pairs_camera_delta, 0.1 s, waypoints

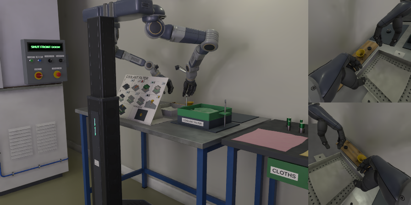R 209 -57 1942, -28 92 28, 36 -17 92, 29, tips 15 25 125, 21 69 125, 4 69 125, -13 69 122, -28 71 109. L 96 -76 2066, 10 99 -14, -96 6 -27, 29, tips 15 -25 124, 21 -69 125, 4 -69 125, -12 -69 122, -28 -71 109. Base. Camera 1270, -1 -99 -17

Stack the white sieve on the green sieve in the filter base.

R: position x=+2 y=+3 z=-1 rotation rx=+0.2 ry=-3.9 rz=-1.9 grip=+1 thumb thumb_x=+0 thumb_y=+0 thumb_z=+0 index index_x=+0 index_y=+0 index_z=+0 middle middle_x=+0 middle_y=+0 middle_z=+0 ring ring_x=+0 ring_y=+0 ring_z=+0 little little_x=+0 little_y=+0 little_z=+0 | L: position x=-2 y=+2 z=+1 rotation rx=+1.4 ry=+4.2 rz=+0.3 grip=+1 thumb thumb_x=+0 thumb_y=+0 thumb_z=+0 index index_x=+0 index_y=+0 index_z=+0 middle middle_x=+0 middle_y=+0 middle_z=+0 ring ring_x=+0 ring_y=+0 ring_z=+0 little little_x=+0 little_y=+0 little_z=+0 | base forward=+0 left=+0 turn_left=+0.0
